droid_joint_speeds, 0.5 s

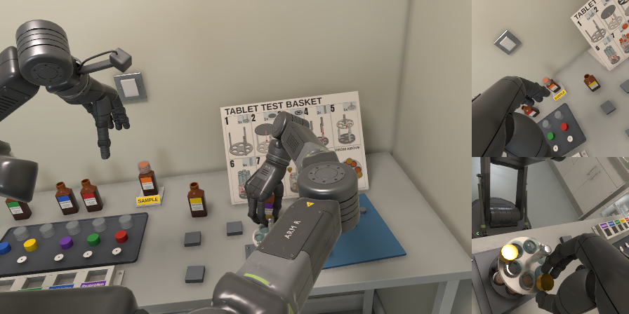R joints 92 35 -96 46 126 -105 -119, 520 -295 110, 0 0 -100, -67 74 0, 24, tips 15 27 125, 24 66 126, 7 66 125, -10 40 66, -22 39 60. L joints 113 12 -64 92 74 -112 74, 438 -12 407, 0 0 -100, -100 0 0, 96, tips 15 12 123, 21 -106 124, 4 -106 125, -13 -107 122, -28 -104 102. Torso joints 304. Base. Camera -198 -300 721, 85 8 -51, 2 -99 -11

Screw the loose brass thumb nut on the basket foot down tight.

[0.06, 0.57, -0.07, 0.81, 0.13, 1.02, 1.35, 0.98, 0.004, 0.035, -0.011, -0.004, -0.017, -0.005, -0.002, -0.015, -0.005, 0.000, 0.000, -0.006, 0.002, 0.003, -0.007, 0.00, 0.00, 0.00, 0.00, 0.00, 0.00, 0.00, 0.00, 0.000, 0.000, 0.000, 0.000, 0.000, 0.000, 0.000, 0.000, 0.000, 0.000, 0.000, 0.000, 0.000, 0.000, 0.000, 0.001, 0.000, 0.000, 0.000]
